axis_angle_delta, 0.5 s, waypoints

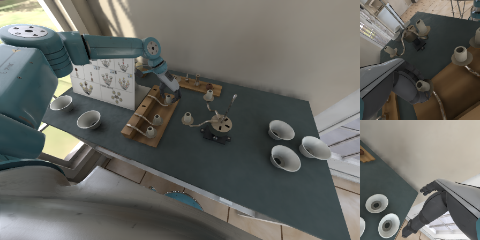R 539 -401 309, 0 0 -100, 100 0 0, 96, tips 15 -12 123, 21 106 124, 4 106 125. L 545 223 82, -1 19 -98, -2 98 19, 35, tips 16 -22 124, 22 -72 125, 4 -72 125. Base. Head 20 56. Camera 170 25 507, 53 20 -83, 35 -94 0

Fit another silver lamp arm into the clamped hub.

right position: 0.0 0.0 0.0; thumb: 0.0 0.0 0.0
left position: 0.0 0.0 -0.4; rotation: -0.32 -0.95 -0.04 0.1; gripper: 2.4; thumb: -0.1 -0.5 0.0; index: 0.0 0.6 0.0; middle: 0.0 0.8 0.0
base: 0.0 0.0 0.0
